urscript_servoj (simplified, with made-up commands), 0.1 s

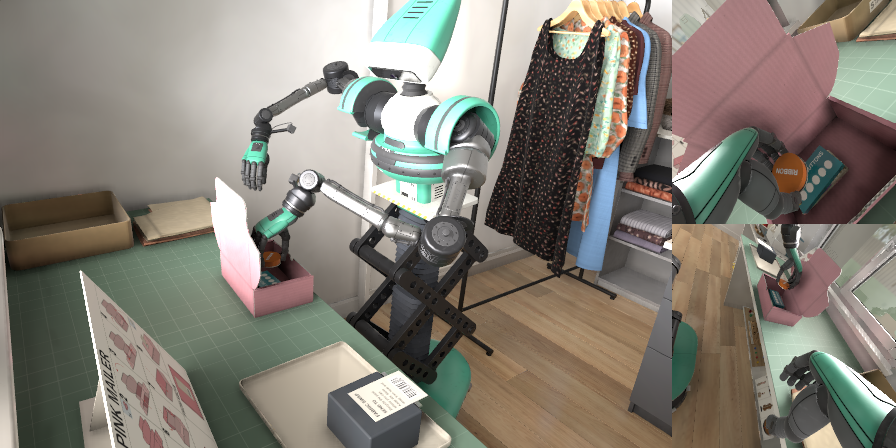R joints 63 113 -75 122 126 -45 -59, 341 -386 900, -1 0 -100, 64 77 -1, 51, tips 15 14 125, 21 80 125, 4 80 125, -12 80 122, -27 82 109. L joints 47 30 -49 110 26 -83 41, 521 62 869, 0 0 -100, -98 22 0, 49, tips 15 -14 125, 22 -78 125, 4 -77 125, -13 -72 121, -28 -73 109. Torso joints 240. Base. Camera 991 1095 1440, -50 -77 -39, -85 53 3
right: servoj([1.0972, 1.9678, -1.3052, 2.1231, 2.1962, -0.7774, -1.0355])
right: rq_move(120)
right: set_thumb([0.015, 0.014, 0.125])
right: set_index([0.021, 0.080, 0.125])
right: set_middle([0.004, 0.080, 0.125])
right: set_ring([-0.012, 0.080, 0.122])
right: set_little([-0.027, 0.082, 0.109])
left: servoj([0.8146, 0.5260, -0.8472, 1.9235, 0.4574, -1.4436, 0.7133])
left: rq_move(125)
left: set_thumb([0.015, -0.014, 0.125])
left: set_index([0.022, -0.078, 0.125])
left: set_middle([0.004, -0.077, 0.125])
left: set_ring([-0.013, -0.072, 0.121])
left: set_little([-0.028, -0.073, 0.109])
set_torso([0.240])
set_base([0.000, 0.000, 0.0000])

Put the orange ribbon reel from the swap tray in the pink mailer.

right: servoj([1.0979, 1.9684, -1.3056, 2.1231, 2.1979, -0.7780, -1.0367])
right: rq_move(119)
right: set_index([0.022, 0.080, 0.125])
left: servoj([0.8617, 0.3857, -0.9147, 1.8348, 0.4104, -1.4468, 0.7176])
left: rq_move(165)
left: set_thumb([0.016, -0.032, 0.122])
left: set_index([0.021, -0.067, 0.124])
left: set_middle([0.004, -0.071, 0.124])
